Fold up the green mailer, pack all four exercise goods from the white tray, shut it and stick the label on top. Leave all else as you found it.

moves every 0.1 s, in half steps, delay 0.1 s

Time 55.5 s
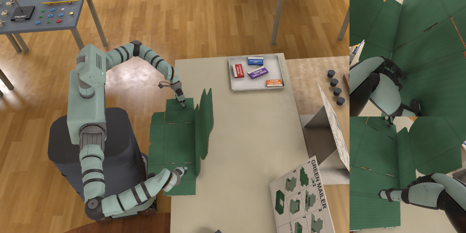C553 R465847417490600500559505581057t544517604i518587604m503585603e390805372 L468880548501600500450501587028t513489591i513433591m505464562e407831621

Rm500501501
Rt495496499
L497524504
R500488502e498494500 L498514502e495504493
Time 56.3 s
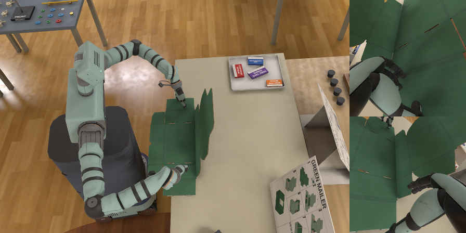C553 R466841417491600501559505581081t513490603i518589604m503589605e389800371 L468877548501600500450500587034t513492591i512428594m505464562e406826620

R494454499e504452503 L496454499i501505497e493456489
R498462500e504458503 L500464500e494462487
R500470502e506466503 L500472500i500503499e494466485
R500482502500500502500e506480503 L498484502e492476485
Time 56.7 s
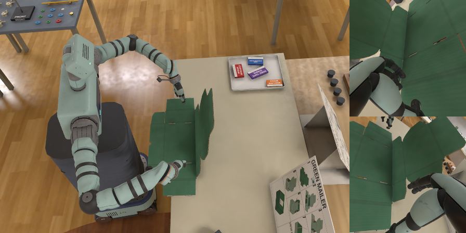C553 R465830417491600501559505581081t513490603i518589604m503589605e389789372 L468867548501600500450500587029t513489591i513432592m505464562e404815618

Re506494503 L498496502e495494491
R498500502
hold
L500496502500500500500
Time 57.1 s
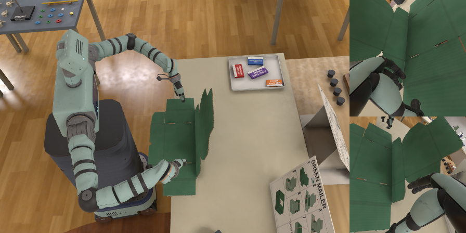C553 R465829417490599501559505581081t513490603i518589604m503589605e389786372 L468865548500600500450500587028t513489591i513433591m505464562e403813616

hold
B498498496
B492493483
B484486466
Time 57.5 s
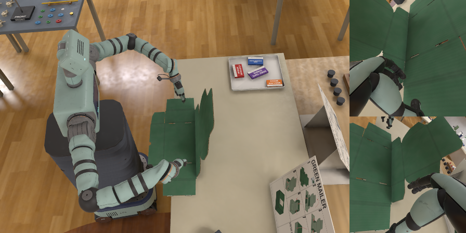C553 R465828417490599501559506580081t513490603i518589604m503589605e388786371 L468865548500600500451500587028t513489591i513433591m505464562e403813616

B479481455
B479481455
B484485466
B493492483
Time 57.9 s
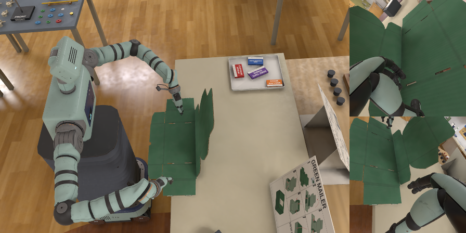C553 R445828394490600502569505573081t513490603i518589604m503589605e365785359 L465865524501600500462500592028t513489591i513433591m505464562e409812600

hold
hold
hold
hold
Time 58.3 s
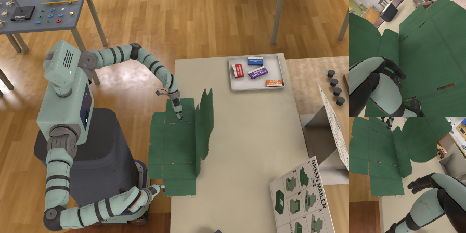C553 R442828390490599502571506570081t513490603i518589604m503589605e360786357 L465866519500600500464500593028t513489591i513433591m505464562e410813596

hold
hold
hold
hold
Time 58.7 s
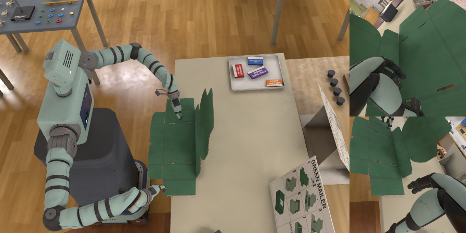C553 R441828389490600502571505570081t513490603i518589604m503589605e359786357 L464865518501600500464500593028t513489591i513433591m505464562e410813596

hold
R509510542500492498500 L482498500494496496500
R522524580500484496500 L464500501488492494500
R528528593500482496500 L462502503486492494500
